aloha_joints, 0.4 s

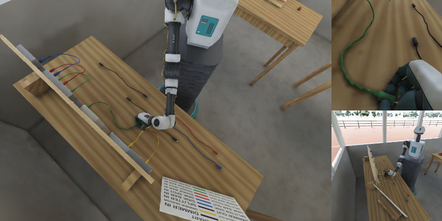R joints 40 -10 29 -47 -92 161, 524 -260 -2, 30 -31 -90, -72 -69 0, 3, tips 18 33 106, 19 58 108, 6 45 64, -10 43 56, -22 41 51. Torso joints 427. Base. Camera 812 -128 1009, -39 2 -92, -20 97 11
[0.692, -0.183, 0.508, -0.828, -1.601, 2.815, 0.03, 0.018, 0.033, 0.106, 0.019, 0.058, 0.108, 0.006, 0.045, 0.064, -0.010, 0.043, 0.056, -0.022, 0.041, 0.051, 0.427, 0.000, 0.000, 0.000]

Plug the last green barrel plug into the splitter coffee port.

[0.691, -0.182, 0.511, -0.828, -1.601, 2.813, 0.04, 0.018, 0.031, 0.106, 0.019, 0.060, 0.108, 0.006, 0.045, 0.064, -0.011, 0.043, 0.056, -0.021, 0.041, 0.051, 0.427, 0.000, 0.000, 0.000]
